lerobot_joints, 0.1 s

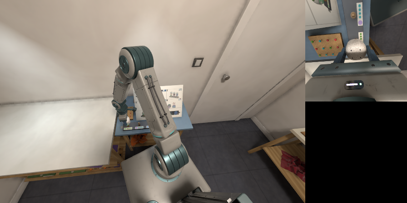R joints -1 37 18 123 -26 24 -29, 460 118 113, 0 0 -100, -93 36 0, 61. Torso joints 588. Camera -6 115 816, 59 -29 -75, -44 -90 0
{"j1.pos": -1.4, "j2.pos": 36.7, "j3.pos": 17.8, "j4.pos": 122.6, "j5.pos": -26.0, "j6.pos": 24.3, "j7.pos": -29.3, "grip.pos": 55, "t1.pos": 587.9}

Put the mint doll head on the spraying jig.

{"j1.pos": -1.7, "j2.pos": 37.4, "j3.pos": 17.3, "j4.pos": 122.4, "j5.pos": -26.3, "j6.pos": 23.7, "j7.pos": -29.0, "grip.pos": 53, "t1.pos": 587.9}
